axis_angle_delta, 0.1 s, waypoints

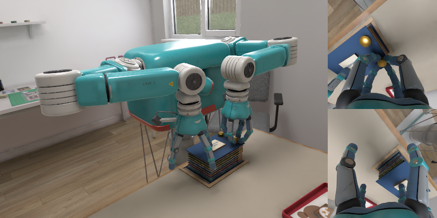R 355 -262 950, 0 1 -100, -2 100 1, 126, tips 0 -73 123, 72 0 123, 0 73 124, -72 0 123. L 380 -104 948, 1 0 -100, -22 98 0, 15, tips 0 13 122, 14 0 122, 0 -15 122, -14 0 122. Base. Camera 780 -653 1308, -76 55 -36, 61 79 -8

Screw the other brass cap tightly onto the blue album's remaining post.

right position: 0.0 0.1 -0.2; rotation: -0.87 0.50 0.02 1.5; gripper: 11.7; thumb: 0.0 0.0 0.0; index: 0.1 0.0 -0.1; middle: 0.0 -0.5 0.1; ring: 0.0 0.0 0.0
left position: 0.0 0.0 0.4; rotation: 0.00 0.03 1.00 2.0; gripper: 0.1; thumb: 0.0 0.0 0.1; index: -0.1 0.0 0.0; middle: 0.0 0.1 0.0; ring: 0.1 0.0 0.0
base: 0.0 0.0 0.0
